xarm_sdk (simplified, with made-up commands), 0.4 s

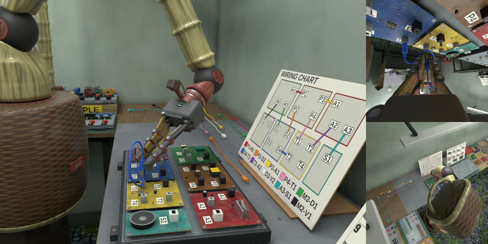R 470 -111 902, -34 -74 -57, 91 -42 1, 10. Base. Camera 711 -701 1160, -25 93 -26, 96 26 1
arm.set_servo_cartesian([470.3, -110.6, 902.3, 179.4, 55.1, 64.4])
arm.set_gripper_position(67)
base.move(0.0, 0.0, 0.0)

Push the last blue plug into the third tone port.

arm.set_servo_cartesian([476.1, -116.7, 895.6, 178.8, 53.9, 63.9])
arm.set_gripper_position(4)
